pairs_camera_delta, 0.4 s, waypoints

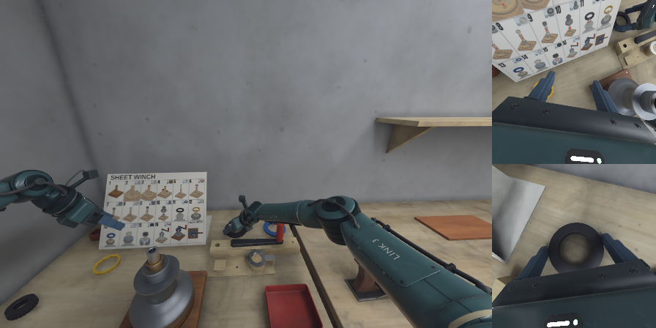R -48 289 757, -40 54 74, 80 -20 57, 102. L -409 176 504, 32 61 72, 85 16 -51, 70. Base. Head -18 19. Camera 541, 0 -94 -33

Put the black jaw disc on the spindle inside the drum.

R: position x=+0 y=-10 z=-5 rotation rx=+0.1 ry=+0.0 rz=+0.0 grip=-9 | L: position x=+0 y=+0 z=+0
